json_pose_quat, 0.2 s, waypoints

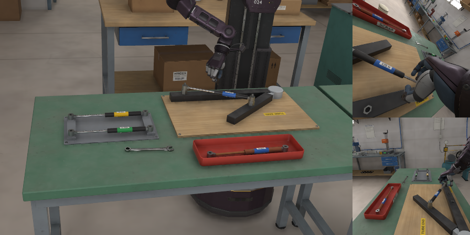R 444 -246 99, 0 0 -100, 84 -54 0, 16, tips 14 18 91, 14 57 92, 5 37 62, -8 34 56, -18 33 50. Base. Camera 2119 -576 843, -87 9 -48, 7 100 6
{"arm": {"position": [0.444, -0.246, 0.099], "rotation": [0.000, -0.879, -0.478, -0.002], "gripper": 0.016, "thumb": [0.014, 0.018, 0.091], "index": [0.014, 0.057, 0.092], "middle": [0.005, 0.037, 0.062], "ring": [-0.008, 0.034, 0.056], "little": [-0.018, 0.033, 0.050]}, "base": [0.000, 0.000, 0.000]}

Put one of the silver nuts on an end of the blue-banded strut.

{"arm": {"position": [0.431, -0.257, 0.094], "rotation": [0.001, -0.899, -0.439, -0.002], "gripper": 0.013, "thumb": [0.014, 0.020, 0.091], "middle": [0.005, 0.037, 0.063], "little": [-0.017, 0.033, 0.050]}}
